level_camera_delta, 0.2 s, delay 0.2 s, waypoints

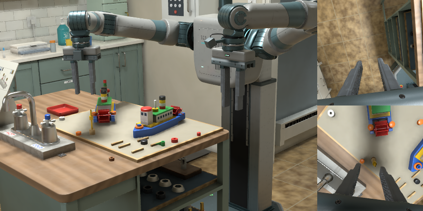R -285 432 1762, 2 100 1, 98 -1 -21, 49. L 209 401 1411, 0 100 0, -65 0 76, 40. Base. Camera 611, -1 27 96, 100 3 0

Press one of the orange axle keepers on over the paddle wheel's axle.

R466568486499495502500 L500499500501500500500 B500500500
